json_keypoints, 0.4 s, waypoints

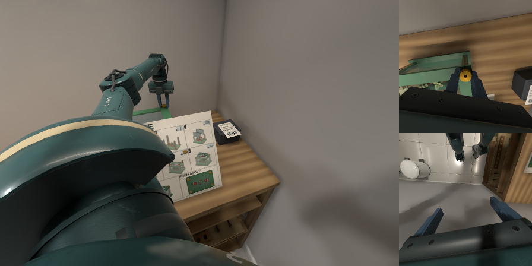R 329 -125 383, 0 0 -100, 0 100 0, 110. L 363 738 170, 0 0 -100, 78 -62 0, 26. Base. Head 53 38. Camera 81 69 543, 47 62 -62, 80 -61 0
{"right": {"points": [329.2, -125.5, 503.0, 329.1, -190.4, 383.0, 329.2, -60.4, 383.0]}, "left": {"points": [362.3, 737.4, 289.7, 380.4, 723.5, 169.7, 344.8, 751.9, 169.7]}, "base": [0.0, 0.0, 0.000], "head": [0.920, 0.671]}

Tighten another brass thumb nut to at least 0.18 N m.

{"right": {"points": [329.1, -125.6, 503.2, 329.1, -190.5, 383.2, 329.2, -60.5, 383.2]}, "left": {"points": [362.9, 736.8, 289.7, 362.5, 727.4, 169.6, 362.8, 747.9, 169.8]}, "base": [-0.1, 0.0, 0.000]}
